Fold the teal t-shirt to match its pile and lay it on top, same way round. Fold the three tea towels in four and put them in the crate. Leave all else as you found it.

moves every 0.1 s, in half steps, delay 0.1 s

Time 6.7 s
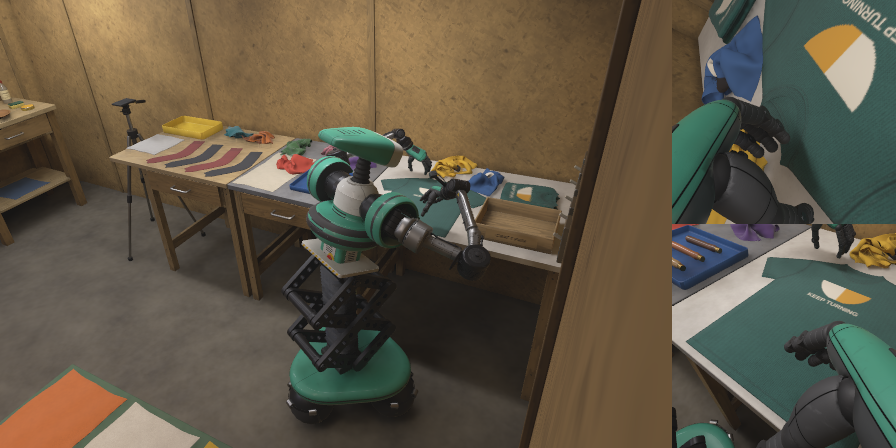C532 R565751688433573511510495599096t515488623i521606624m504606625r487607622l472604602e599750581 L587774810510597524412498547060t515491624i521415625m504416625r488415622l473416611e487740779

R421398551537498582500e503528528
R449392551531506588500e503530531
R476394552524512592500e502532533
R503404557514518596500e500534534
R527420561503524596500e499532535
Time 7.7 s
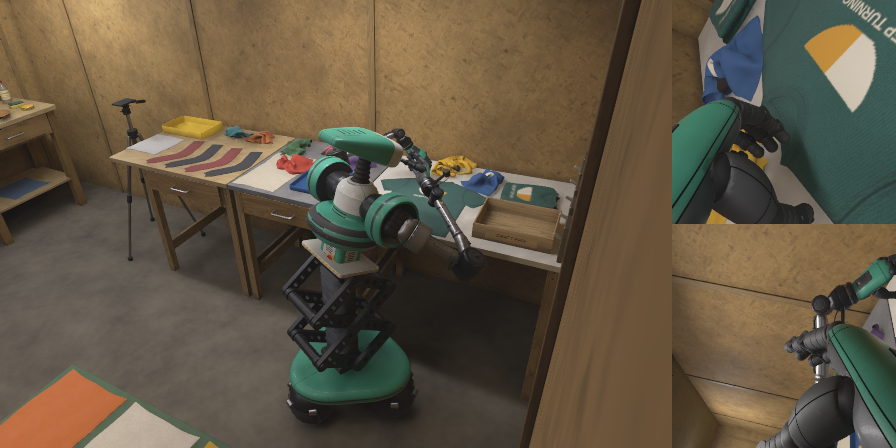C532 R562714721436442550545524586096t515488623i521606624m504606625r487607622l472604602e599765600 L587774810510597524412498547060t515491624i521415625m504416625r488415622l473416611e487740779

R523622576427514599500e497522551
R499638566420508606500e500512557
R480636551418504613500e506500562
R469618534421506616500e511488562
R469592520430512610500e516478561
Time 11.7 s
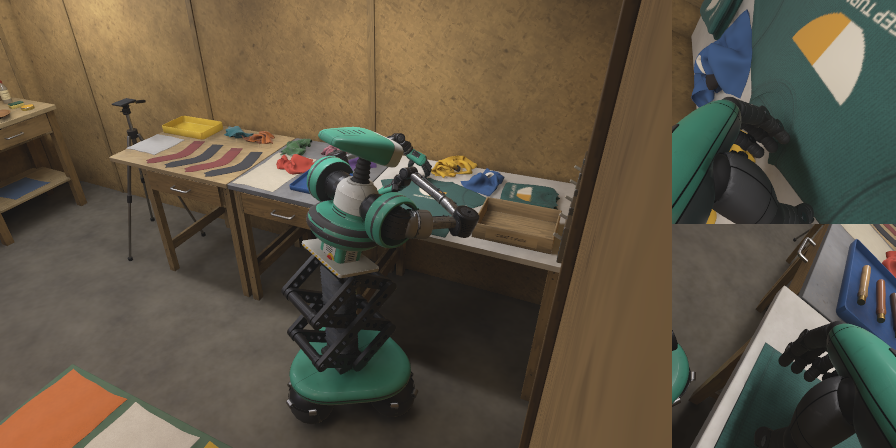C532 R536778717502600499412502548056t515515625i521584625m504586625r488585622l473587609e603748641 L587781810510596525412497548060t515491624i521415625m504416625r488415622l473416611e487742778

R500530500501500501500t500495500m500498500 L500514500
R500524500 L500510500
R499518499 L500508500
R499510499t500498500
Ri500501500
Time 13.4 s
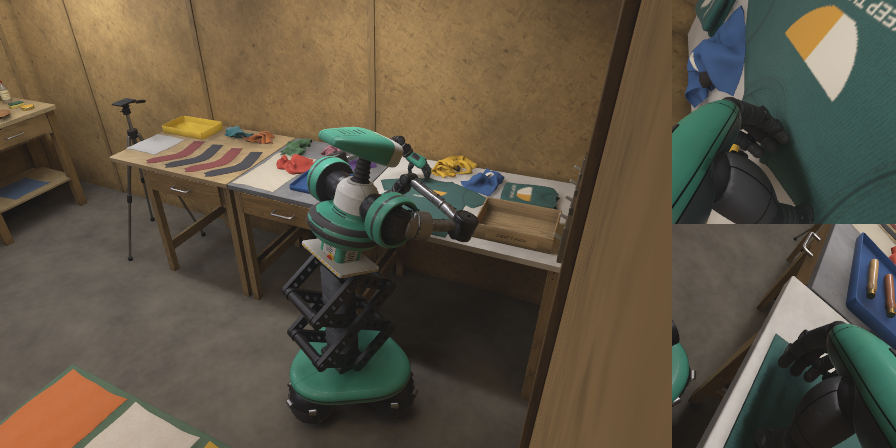C532 R536783717501600500412501548060t515509625i521585625m504585625r488585622l473587609e603751640 L587784810510596525412497548060t515491624i521415625m504416625r488415622l473416611e487744778

R499508499 L500506500
R499506499 L500506500
R500506500 L500506500
R500506500 L500508500
R500508500
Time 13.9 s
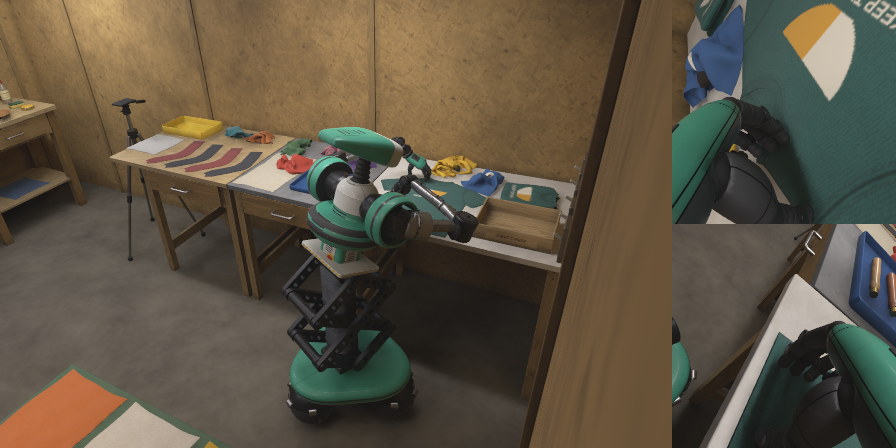C532 R536785717501600500412501548060t515509625i521585625m504585625r488585622l473587609e603751639 L587785810511596524412498548060t515491624i521415625m504416625r488415622l473416611e486744778

R500508500 Li501500500
R501506501
R500508500
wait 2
Rt500503500i500497500m500498500r500497500l500497500 Lt500497500i501503500m500503500r500503500l499496499
R503506500t500505500i500495500m500495500r500495500l500495500 Lt500495500i500505500m500505500r500505500l499498499
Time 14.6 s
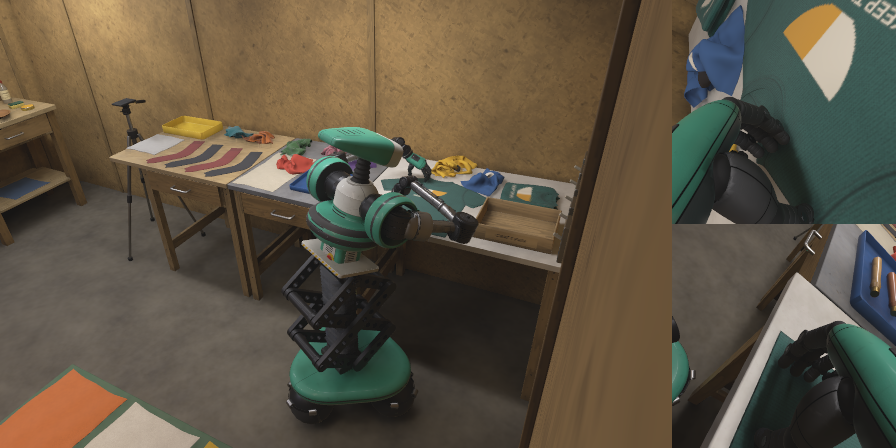C532 R535786717501600500412501548060t515509624i521584625m504584625r488585622l473587609e603752639 L587785810511596524412498548060t515491625i521416625m504416625r488415622l473416611e486744778

Rr500495500l500495500 L499508501m500505500r500505500l499498499
Ri500495500m500495500r500495500l500495500 Lt500496500i500506500m500505500r500505500
R500506500t500505500i500495500m500496500r500495500l500495500 Lt500496500m500505500r500505500l499497498
Ri500495500m500496500r500495500l500495500 Lt500496500m500505500r500505500l499497498
Rt500505500i500495500m500496500r500495500l500495500 Lt500496500i501505501m500505500r500505500l499492498
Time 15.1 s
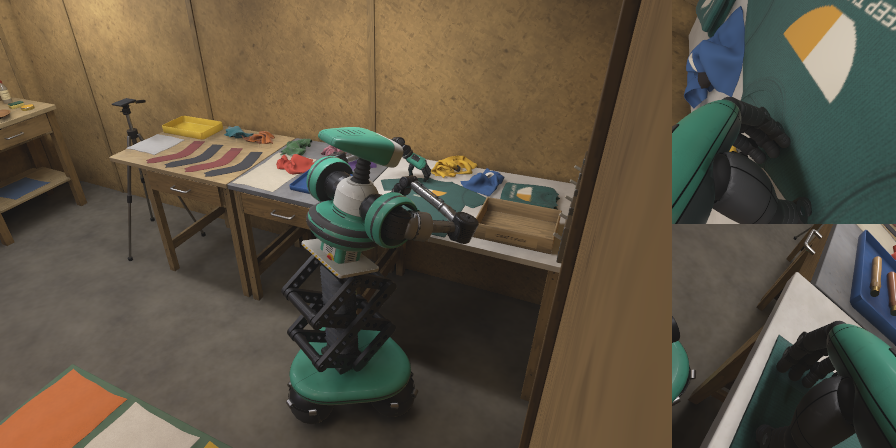C532 R536786717501600500412501548050t515512624i521578625m504577625r488577622l473578609e603752639 L587785810511596524412498548047t515484625i520420625m504424625r488423622l473417611e486744778

Rt500505500i500495500m500496501r500495500l500495500 Lt500496500m500505500r500505500
Rt500505500i500495500m500496501r500495500l500495500 Lt500496500m500505500r500505500
Rt500505500i500495500m500496500r500495500l500495500 L497510503t499496500i501505500m500505500r500505500
Rt501505500i500495500m500495500r500495500l500495500 Lt499496500i501506500m500505500r500505500
Rt501505500i500495500m500495500r500495500l500495500 Lt500496500m500505500r500505500
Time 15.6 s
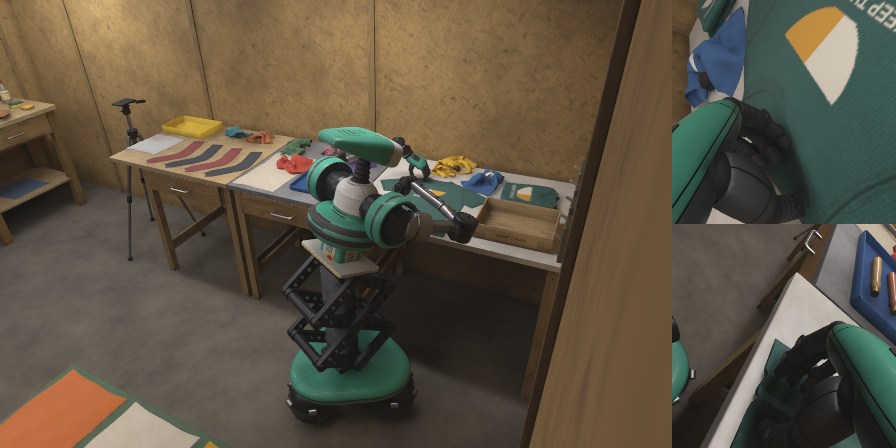C532 R536786717501600500412501548040t514517624i521571625m504571625r488569622l472570609e603752639 L587785809511596524412498548036t515479625i521423626m504432625r488431622l472410609e486744778

Rt501506500i500495500m500495500r500495500l500495500 L497508503t500496500i500506500m500505500r500505500
Rt501506500i500495500m500495500r500495500l500495500 Lt500496500i500507500m500505500r500505500
Rt500506500i500495500m500495500r500495500l500495500 L497510503t500496500m500505500r500505500
R500506500t500506500i500495500m500495500r500495500l500495500 Lt500496500i501507500m500505500r500505500
Rt500506500i500495500m500495500r500495500l500495500 Lt500495500i501507500m500505500r500505500
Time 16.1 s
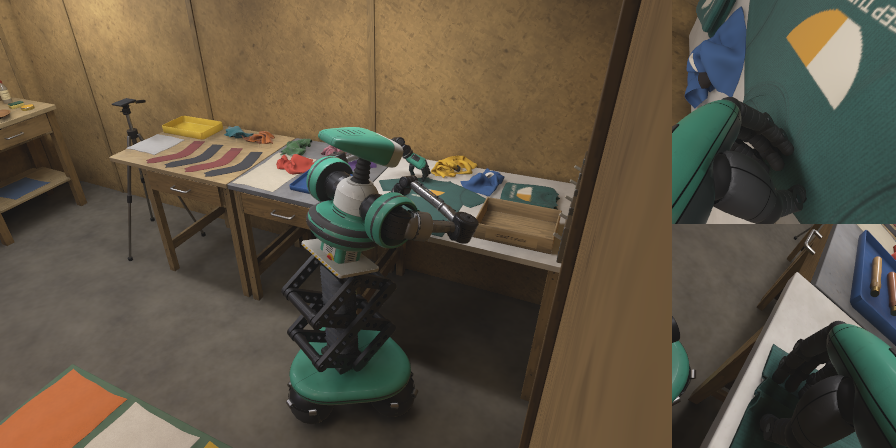C532 R536786717501600500412501548027t515522625i521564625m504564625r488561622l472563609e603752639 L587785809511596524412498548023t515473625i520430626m504439625r488438622l472410609e486744778

Rt500507500i500495500m500495500r500495500l500495500 L497508503t500495500i501507500m500505500r500505500
Rt501507500i500495500m500495500r500495500l500495500 Lt500496500i500507500m500505500r500505500
Rt501508500i500495500m500495500r500495500l500495500 Lt500495500i500507500m500505500r500505500
Rt501508499i500495500m500495500r500495500l500495500 Lt500495500i500507500m500505500r500505500
R500506500t501508499i500494500m500495500r500494500l500495500 Lt500495500i500507500m500506500r500505500
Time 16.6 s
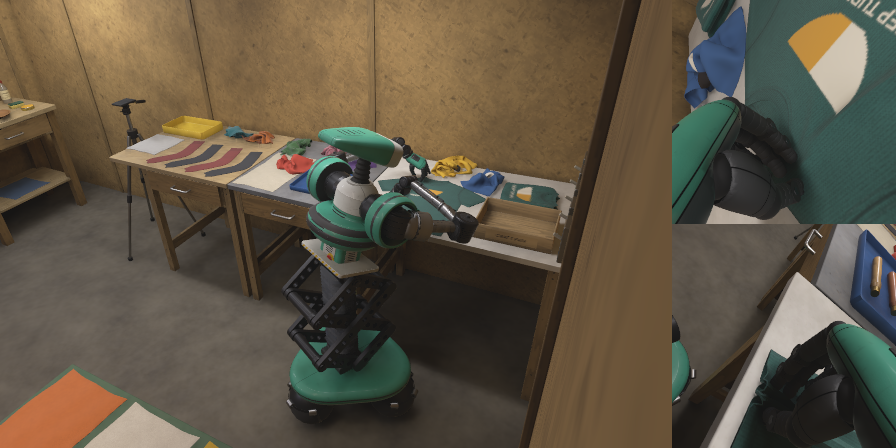C532 R536786717501600500412501548012t515529625i521557626m504557625r488554622l472555609e603752639 L587785809511596524412498548007t515466625i521441626m504447626r488446622l472410609e486744778

Rt500508499i500494500m500495500r500494500l500495500 Lt500495500i500507500m500506500r500505500
Ri500494500m500495500r500495500l501495500 Lt500495500i500507500m500505500r500505500
Rt500506500i500493499m500495500 L499510501t500495500i500507499r500504500
Rt500502499m500494499 Lt500495499i500507498
Rt501509498i500494498m500498499 Lt500493499
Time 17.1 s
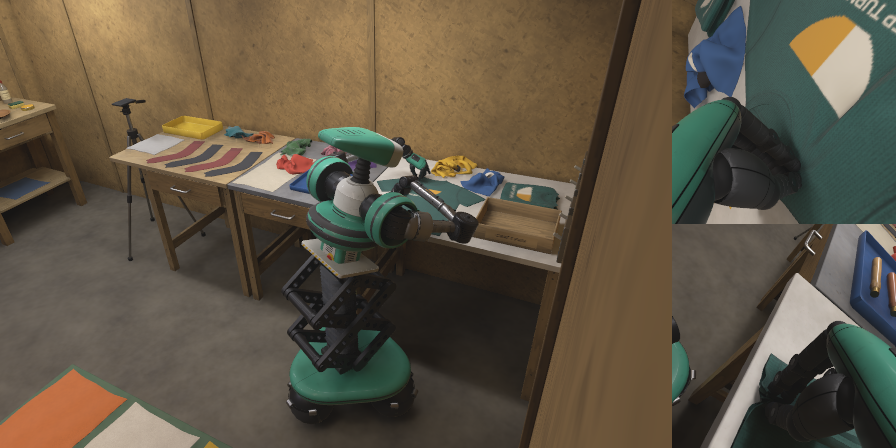C532 R535786717501600500412501548003t514533625i521551626m504551626r488548622l473549609e603752639 L587785809511596525412498548000t515461625i521449626m504453626r488452622l472410609e486744778

Rt502521493i499488495m500495497 Li500503499
Rt504532487i498483492m501493495 Lt500493499
Rt504536484i498481491m501491495 Lt500493499i500501500m500501499
Lt501487495i500506498m500504498
Lt503475489i499513495m501507496l501501500
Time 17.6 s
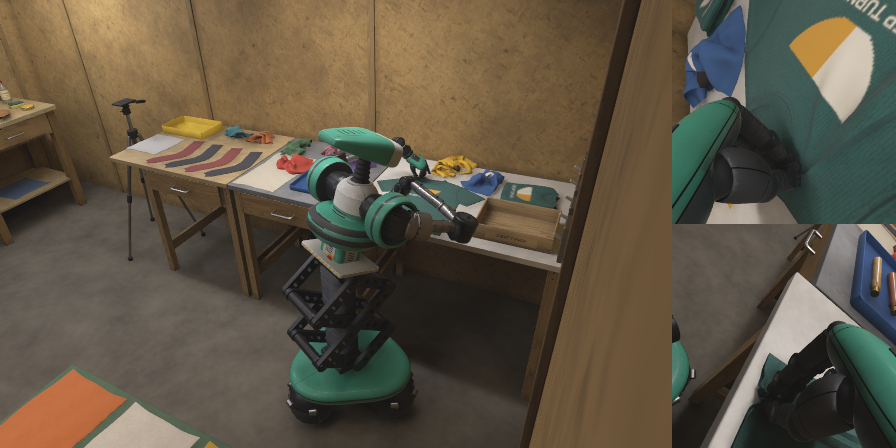C532 R536786717501600500412501548001t514534625i521551626m504552626r488548622l473549609e603752639 L587785810511596525412497548000t514459626i521450626m504452626r488453622l472410609e486744778

Lt504466482i498518491m501510494
L499508501i497517492l500502500
Ri499480491 Lt504470484l500502501
Ll500502501
hold
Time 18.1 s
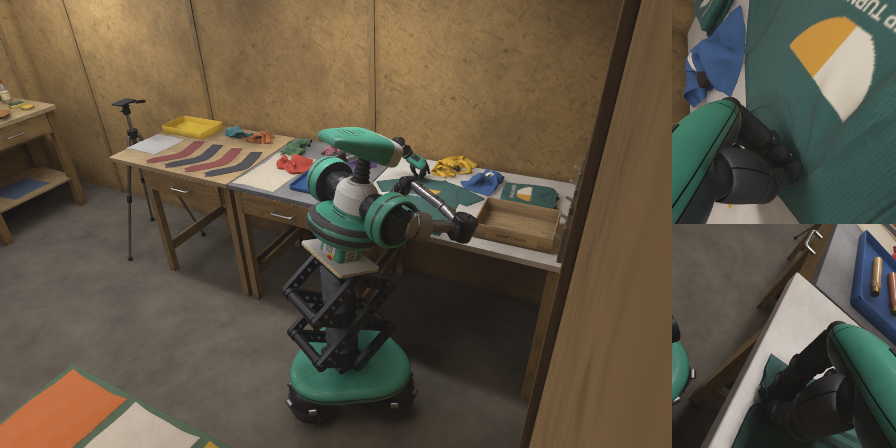C532 R536786717501600500412501548001t514534625i520550626m504552626r488548622l473549609e603752639 L587785810511596525412498548000t515455624i522450626m506453626r488453622l472412610e486744778

R501508501m500490495 Ll500499500
hold
R501506501
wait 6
R500508500
hold
hold
R501506501
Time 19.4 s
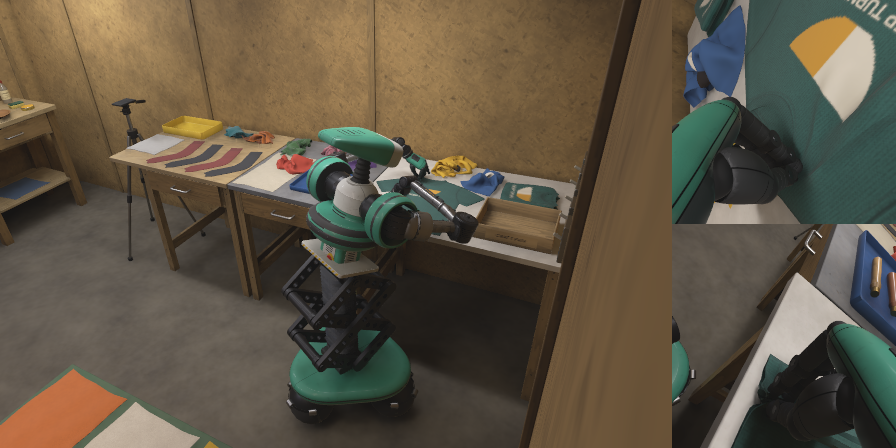C532 R535786717501600500412501548001t514534625i520550626m503551626r488548622l473549609e603752639 L587785810511596525412497548000t515455624i522450626m506453626r488453622l472412610e486744778

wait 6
L499502501497500503500t503477488i497513494m499507495r499497501
L497494503496500504500t501501498i499495500m498490500r498483503l500498499
L497484503494500503500t500528502i500473502m499467503r499471502l501500500
L496476504493498504500t501533502i501466500m499464501r499464499
L493480504492498506500t501532501r499475498l501501500
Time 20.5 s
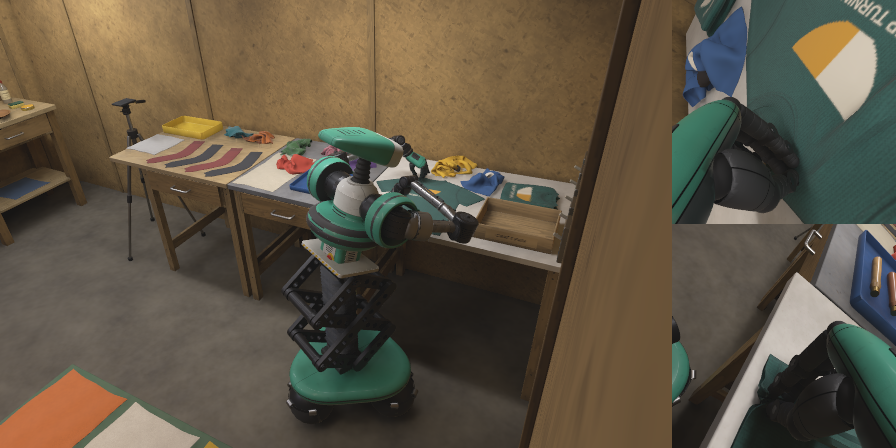C532 R536786717501600500412501548001t514534625i520550626m503551626r488548622l473549609e603752640 L586782810508597521412497548032t515474626i521429628m504426628r486427624l473412610e488743778

L492490503492500506500t500519499m500487497r500487498
L490498501489500506500i500495499r501496499l500499499
L489500503489500506500
L487500504490500507500
L487500504490500507500l500499500
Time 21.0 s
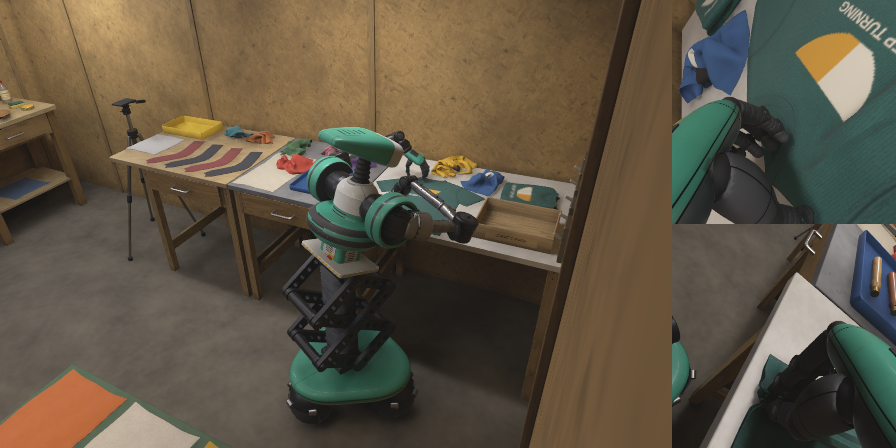C532 R536786717501600500412501548001t514534625i520550626m503551626r488548622l473549609e603752640 L583781810503599512412497548064t515493625i521414626m504413625r487413622l473412609e490742778

L487500504489500506500
L487502504489498506500
L487502504490498507500
L490500504492500506500
L492500503493500504500
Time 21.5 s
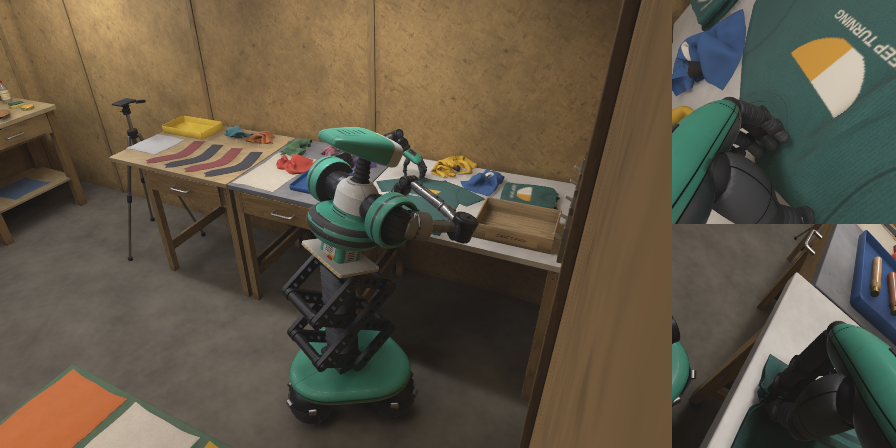C532 R536786717501600500412501548001t514534625i520550625m503551626r488548622l473549609e603752640 L580781811498600503412497548065t515493625i521413626m504413625r487413622l473411609e493741777

L494502503
L497508500499500501500
L499514501
L500518500
L500518500
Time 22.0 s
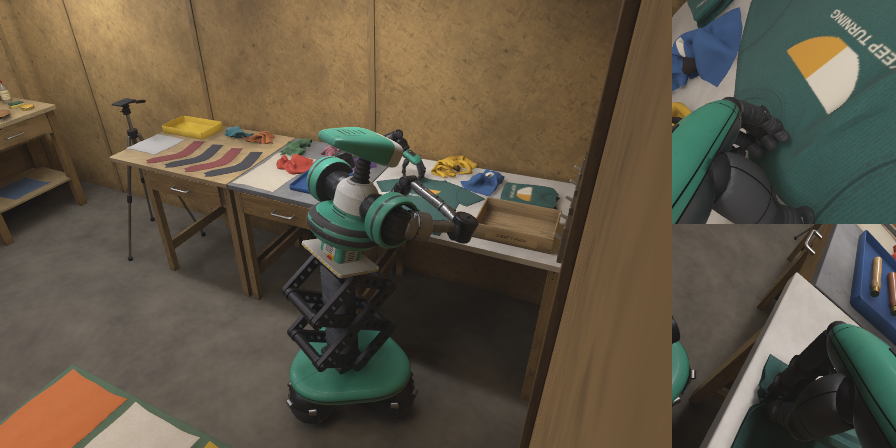C532 R536786717501600500412501548001t514534625i520550625m503551626r488548622l473549609e603752640 L579783811497600501412497548065t515493625i521413626m504413625r487413622l473411609e493742777

L500512500
hold
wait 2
L500504500
L500506500
L500508500
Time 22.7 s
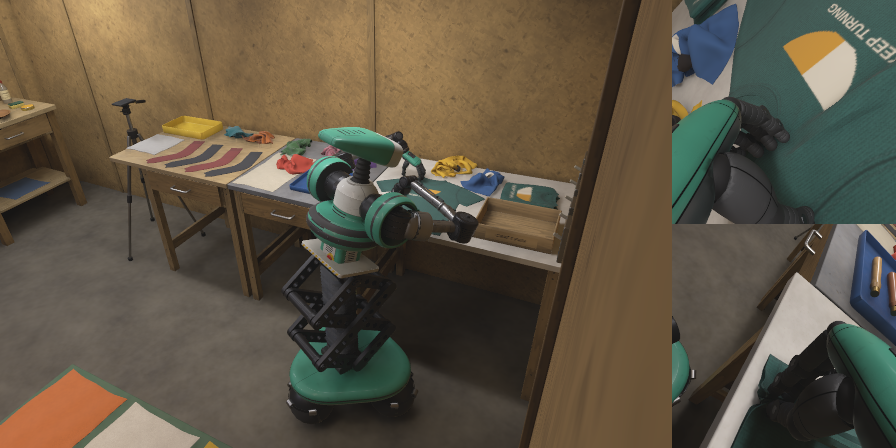C532 R536786717501600500412501548001t514534625i520550625m503551626r488548622l473549609e603752640 L579785811497600501412497548064t515493625i521414626m504414625r487413622l473411609e493742777

L501510501
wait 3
L499510501
Lm499499501
hold
Li499499500
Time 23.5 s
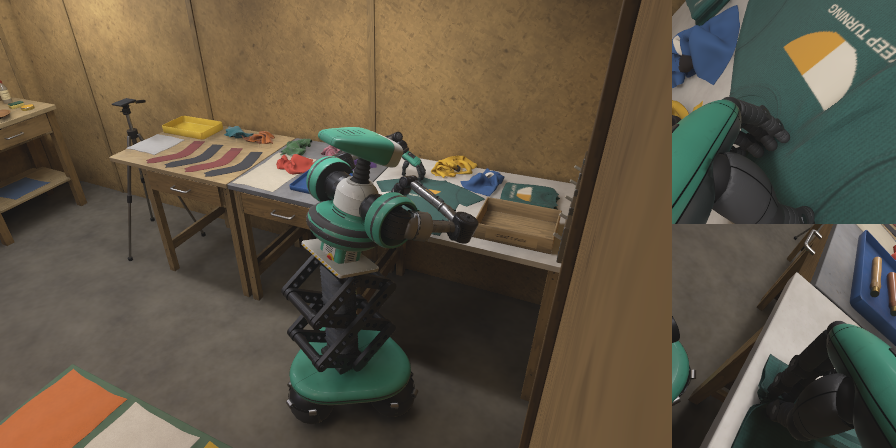C532 R536786717501600500412501548001t514534625i520550625m503551626r488548622l473549609e603752639 L579785811498600501412498548064t515493625i521414625m504414625r487413622l473411609e493743777

hold
Lm500498501
hold
Li500499499
hold
L499510501499500501500
L499510501499500499500i500499500
Li500500501
Lm500497501
hold
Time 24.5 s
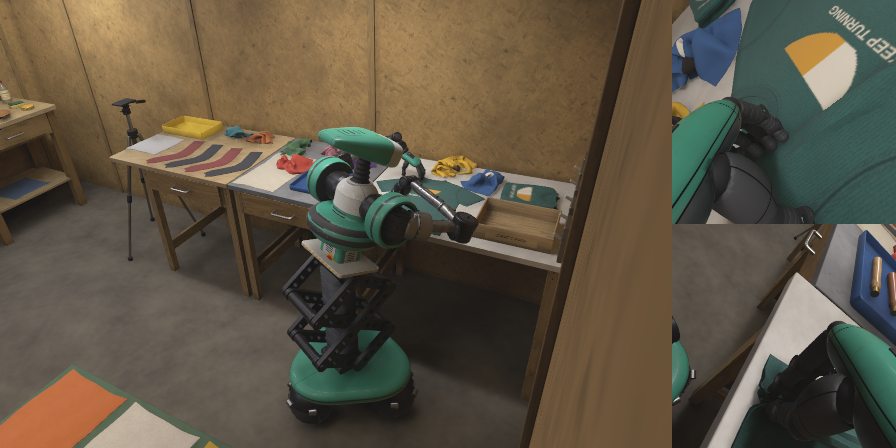C532 R536786717501600500412501548001t514534625i520550625m503551626r488548622l473549609e603752639 L579785811500600500412500548065t515493625i521413626m504414625r487413622l473411609e492743777

hold
L499510501i501501500
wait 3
L499510501499500501500
hold
L499510501499500499500
L499512501499500499500m499496501
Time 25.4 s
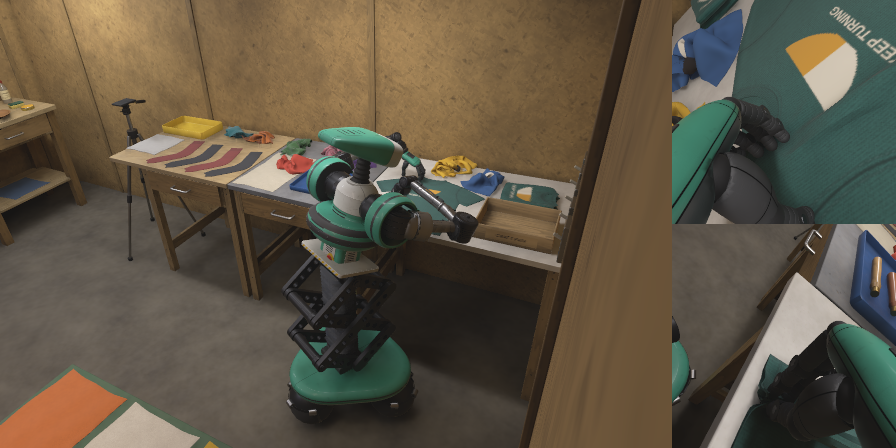C532 R536786717501600500412501548001t514534625i520550625m503551626r488548622l473549609e603752639 L579785811501600499412501548065t515493625i521414625m504414625r487413622l473411609e492744777

hold
L499510501
Lm500498500
Lm500499500
Lt501499500
hold
Lm501500500
Lt500495500i500505500m500505500r500505500l500505500
hold
Lm500505500l500505500
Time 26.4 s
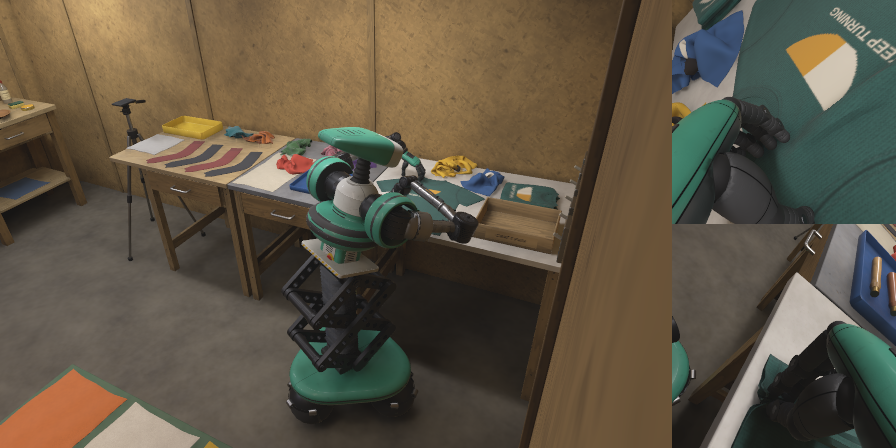C532 R536786717501600500412501548001t514534625i520550625m503551626r488548622l473549609e603752639 L579785811502600499412502548063t515493624i522416625m504414625r487416622l473414609e492744777

Lt500495500i499505500m500505500r500505500l500505500
Lt501495500i500505500m500505500r500505500l500505500
Li500505500m500505500r500505500l500505500
Lt501495500i500505500m500505500r500506500l500505500
Lt500495500i500505500m500505500r500506500l500505500
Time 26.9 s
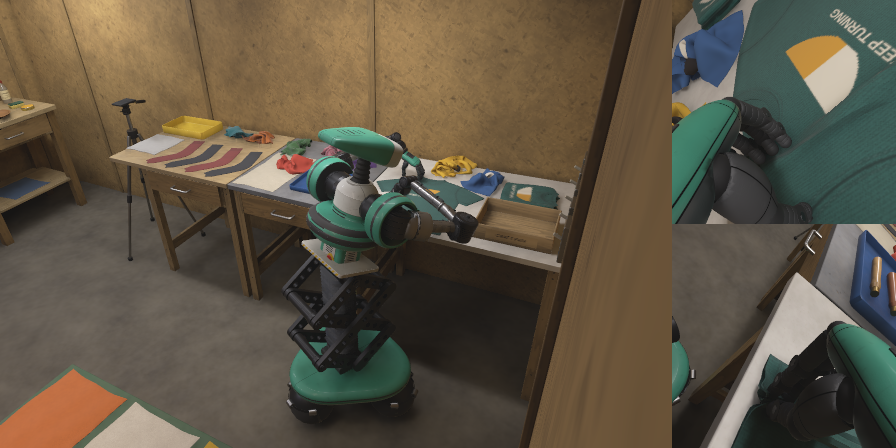C532 R536786717501600500412501548001t514534625i520550625m503551626r488548622l473549609e603752639 L579785811502600499412502548053t515489624i521421626m504421625r487423622l473422609e492744777

Lt500495500i500505500m500505500r500506500l500505500
Lt500495500i500505500m500505500r500506500l500505500
Lt500495500i500506500m500505500r500506500l500505500
Lt501495500i500506500m500505500r500506500l500505500
Lt501494500i500506500m500505500r500506500l500505500
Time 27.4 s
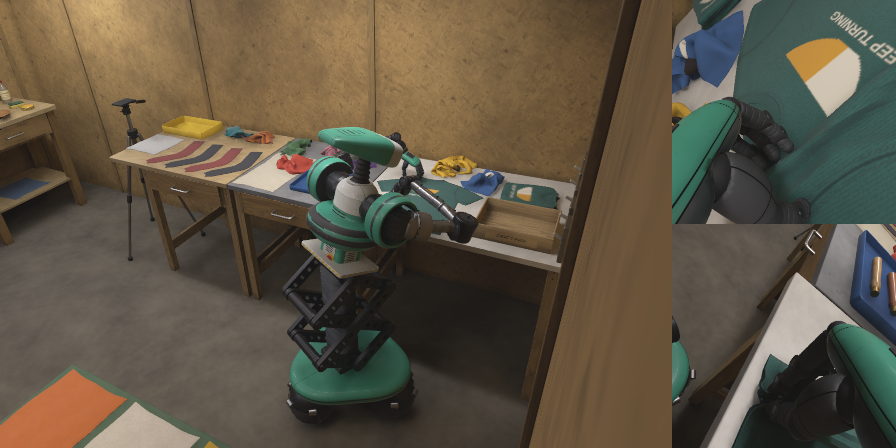C532 R536786717501600500412501548001t514534625i520550625m503551626r488548622l473549609e603752639 L579785811502600499412502548042t514485624i521428626m504428625r487432622l473430609e492744777

Li500506500m500505500r500506500l500505500
Lt500494500i500506500m500505500r500506500l500505500
Lt500495500i500506500m500505500r500506499l500505500
Lt500495500i500506499m500505500r500506499l500505500
Lt500494500i500507499m500505500r500506500l500505500
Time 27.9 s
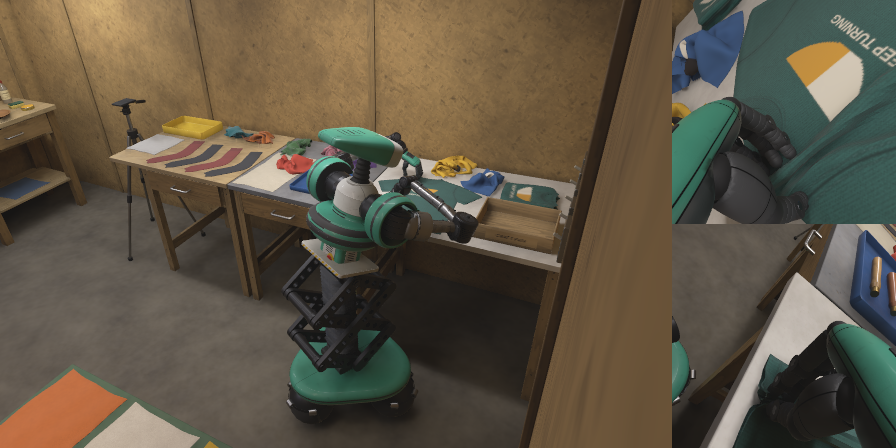C532 R536786717501600500412501548001t514534625i520550625m503551626r488548622l473549609e603752639 L579785811502600499412502548028t515479624i521436626m504435625r487441622l472437609e492744777

Lt500494500i500506500m500505500r500505500l500505500
Lt500494500m500505500r500505500l500505500
Lt501494500i500505500m500505500r500506500l500505500
Lt501494500i500506500m500505500r500505500l500505500
Lt500493500i500506500m500505500r501505500l500505500
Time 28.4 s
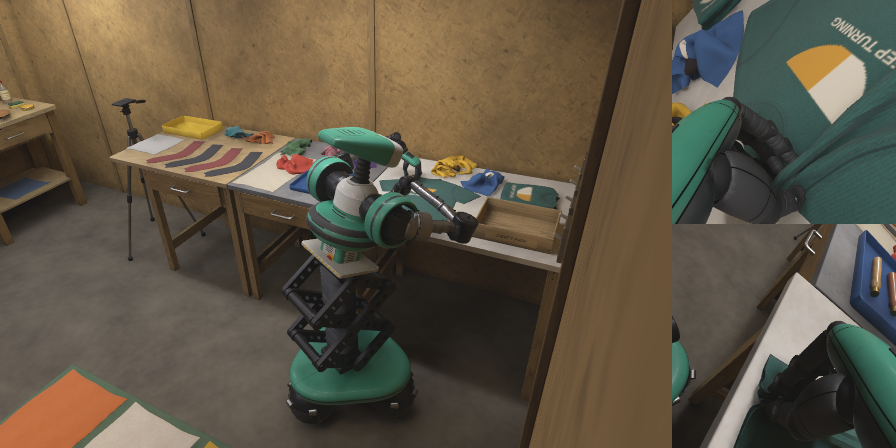C532 R536786717501600500412501548001t514534625i520550625m503551626r488548622l473549609e603752639 L579785811502600499412502548015t515473624i521443626m504443625r487450622l472445609e492744777

Lt500493500i499506500m500505500l501505500
Lt500493500i499507499m500505500
Lt500493500i500507498m500505500
L500510503t500497499m500506500
Lt501488497i500506498m500503499
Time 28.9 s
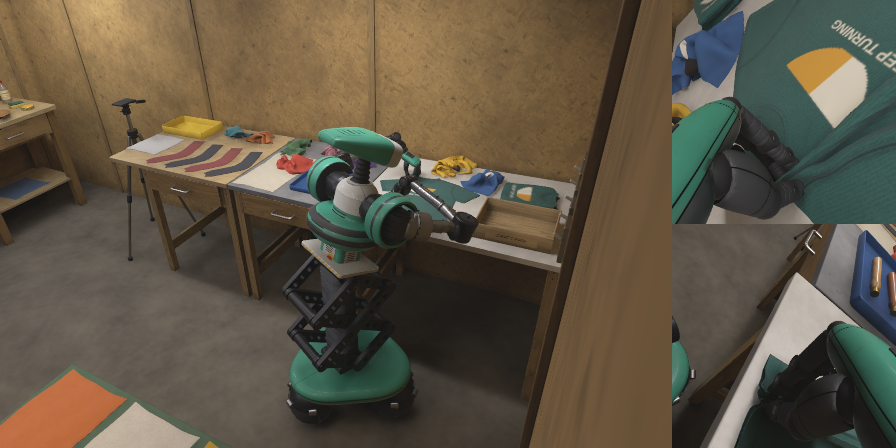C532 R536786717501600500412501548001t514534625i520550625m503551626r488548622l473549609e603752639 L579785811502600499412502548004t515469626i521450626m504449626r488453622l473451609e492744777

Lt502475492i498513495m501506497
Lt503464486i497518492m501508495
Lt504463484i497520491m501509495
L499510501
hold
hold
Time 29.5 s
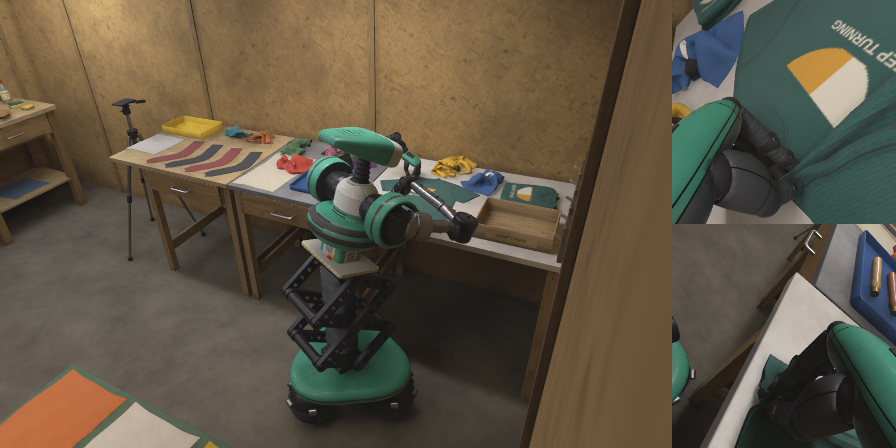C532 R536786717501600500412501548001t514534625i520550625m503551626r488548622l473549609e603752639 L579785811502600499412502548002t515467625i521449626m503450626r488453622l473451609e492744777

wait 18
R504496499 L501500501500500500500
R508482497 L506486497501500499500
R511462494 L511466494504500499500
R514448491501500501500 L516448490506500497500
R517444489 L518444487507500496500
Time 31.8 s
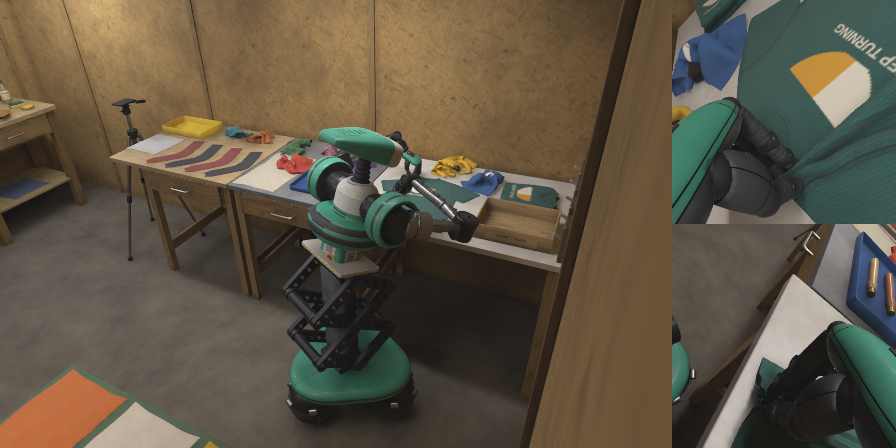C532 R537781717501600500412501548001t514534625i520550625m503552626r488548622l473549609e604749639 L580781810502600501412502548002t515467625i521449626m503450626r488453622l473451609e492742777

R520446489 L523446486507500496500
R523448489 L524448487507500496500
R523448489 L525448486506500497500
R523450486 L527450484506500497500
R525448486 L528450483507500496500
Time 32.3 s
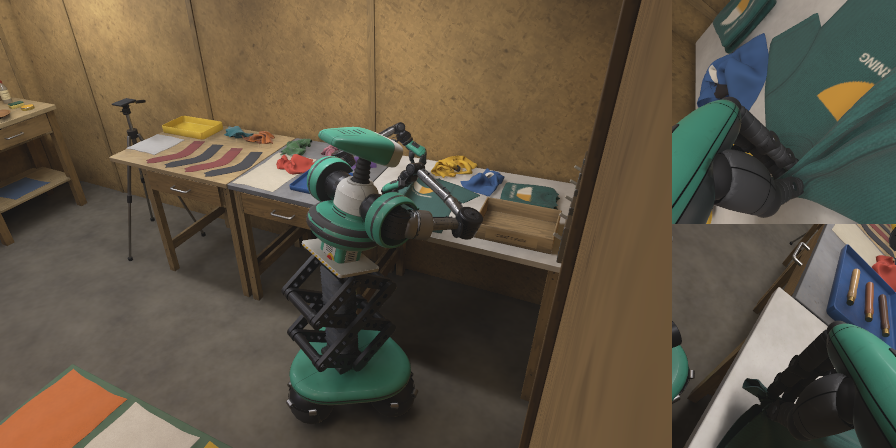C532 R543767714500600500412500548001t514534625i520550625m503552626r488548622l473549609e606744636 L586767807506600507412502548002t515467625i521449626m503450626r488452622l473451609e495738777

R528450483e508472486 L530452482507500496500
R531452483e510472484 L530450482507500496500
R531452483 L534452480507500496500
R532454482 L534454480507500496500e524474496
R535454482 L538454479507500496500
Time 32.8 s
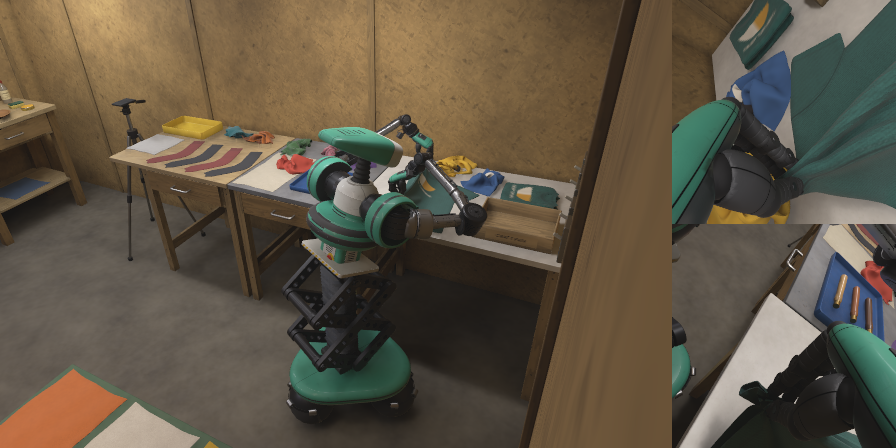C532 R550755710500600500412500548001t514534625i520550625m503552626r488548622l473549609e608738632 L595755803509599513412502548002t515467625i521449626m503450626r488452622l473451609e500733776

R537456480 L538454479507500496500
R538456479500498500500 L541458476507500496500
R540460477 L541460476507500496500
R535468482 L535468482506500497500
R525476486 L525476486503500497500
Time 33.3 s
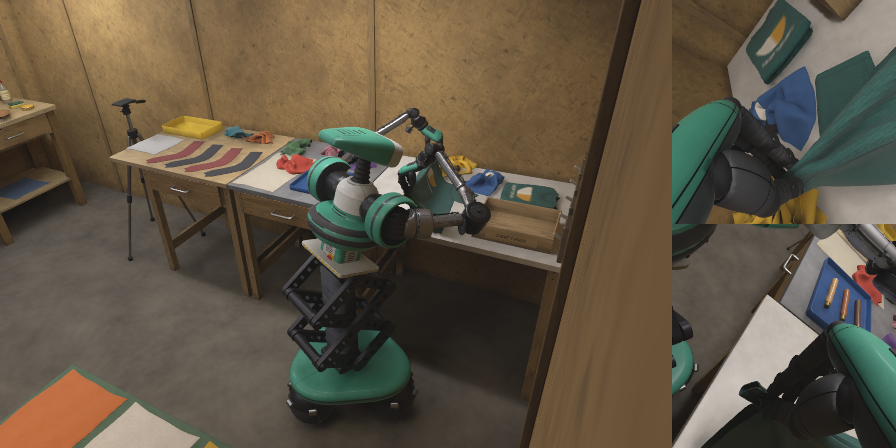C532 R560744705500600500412500547001t514534625i520550625m503552626r488548622l473549609e610735627 L605744797512598518412502548002t515467625i521449626m503450626r488452622l473451609e508727773

R513488493 L514488491503498497500
hold
L500498500
hold
hold
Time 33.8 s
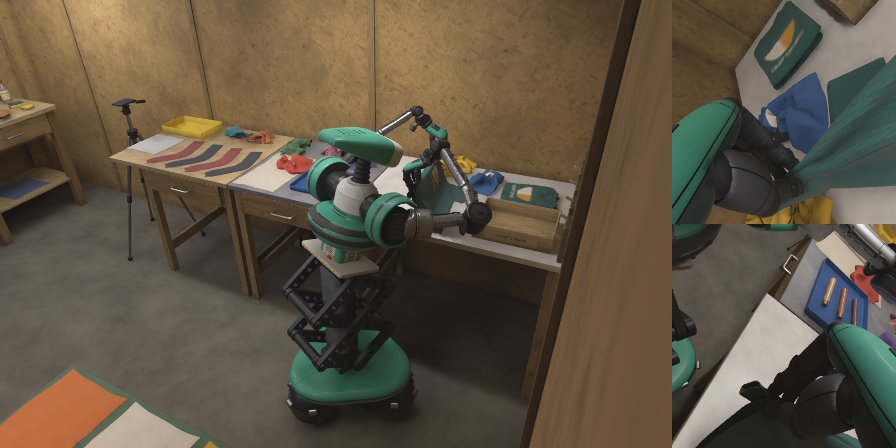C532 R563742703500600500412500547001t514534625i520550625m503552626r488548622l473549609e610734627 L607742796513597520412502547002t515467625i521449626m503450626r488452622l473451609e510726772

hold
hold
R499500499
hold
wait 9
R497510500 L499510499
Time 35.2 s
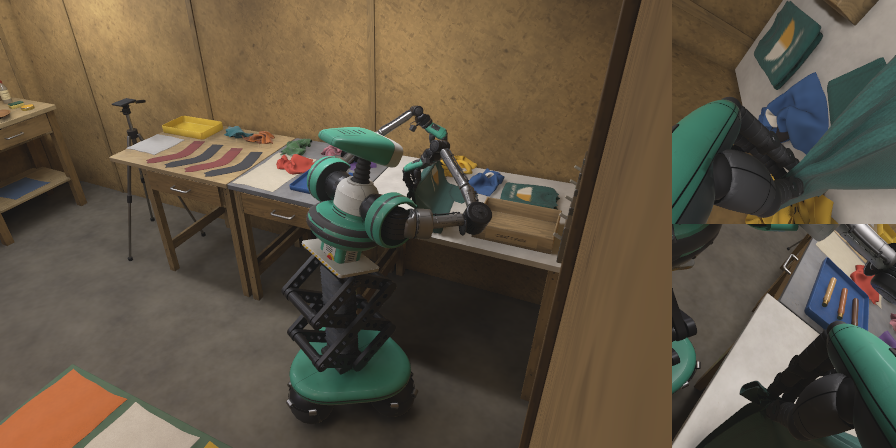C532 R562742703500600500412500547001t514534625i520550625m503552626r488548622l473549609e610734626 L607742796513597520412502547002t515467625i521449626m503450626r488452622l473451609e510726772

R497520500 L497520500
R494532503500498500500 L494532500
R490536504 L492536503501498501500
R484536507 L486534506
R479528510 L480526509499500501500
